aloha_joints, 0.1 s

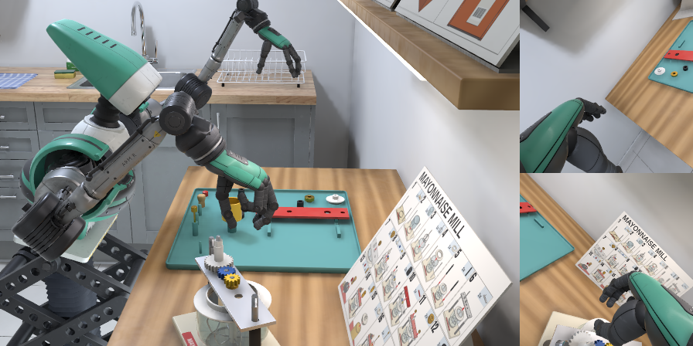R joints 116 82 -56 82 92 -96 -10, 501 -512 210, 0 -1 -100, 98 19 0, 27, tips 15 26 124, 23 68 125, 6 68 125, -10 40 66, -21 39 60. L joints 118 58 -40 77 82 -112 -3, 529 395 293, 0 1 -100, -94 34 1, 96, tips 15 12 123, 21 -106 124, 4 -106 125, -13 -107 122, -28 -104 102. Torso joints 121. Base. Camera 575 -1439 640, -5 94 -35, 100 5 0
[2.052, 1.019, -0.697, 1.339, 1.426, -1.948, -0.059, 1.00, 0.015, 0.012, 0.123, 0.021, -0.106, 0.124, 0.004, -0.106, 0.125, -0.013, -0.107, 0.122, -0.028, -0.104, 0.102, 2.021, 1.431, -0.974, 1.426, 1.599, -1.669, -0.172, 0.28, 0.015, 0.026, 0.124, 0.023, 0.068, 0.125, 0.006, 0.068, 0.125, -0.010, 0.040, 0.066, -0.021, 0.039, 0.060, 0.121, 0.000, 0.000, 0.000]

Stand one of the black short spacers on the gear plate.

[2.052, 1.019, -0.697, 1.339, 1.426, -1.948, -0.059, 1.00, 0.015, 0.012, 0.123, 0.021, -0.106, 0.124, 0.004, -0.106, 0.125, -0.013, -0.107, 0.122, -0.028, -0.104, 0.102, 1.962, 1.437, -0.980, 1.590, 1.622, -1.602, -0.031, 0.28, 0.015, 0.026, 0.124, 0.024, 0.067, 0.126, 0.006, 0.067, 0.125, -0.010, 0.040, 0.067, -0.021, 0.039, 0.060, 0.121, 0.000, 0.000, 0.000]
